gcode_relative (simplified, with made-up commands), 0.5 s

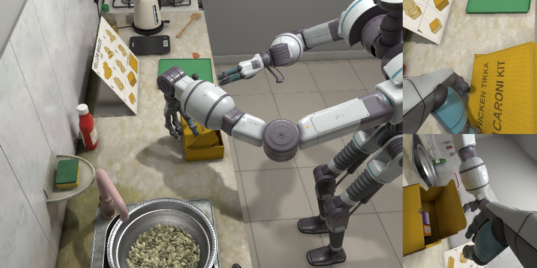R 618 -160 1099, 80 -19 -57, 53 68 51, 16, tips 21 39 153, 29 76 155, 6 76 154. L 790 18 989, -42 44 -79, -53 59 61, 100, tips 21 2 154, 30 -119 155, 6 -118 155. Base. Camera 842 1146 2112, -7 -70 -71, -100 9 1

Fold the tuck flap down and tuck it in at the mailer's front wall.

T1 G91 G1 X7.1 Y19.8 Z34.4 A14.6 B11.4 C-8.7 S16.2
T2 G91 G1 X0.0 Y0.0 Z0.0 A0.0 B0.0 C0.0 S98.1
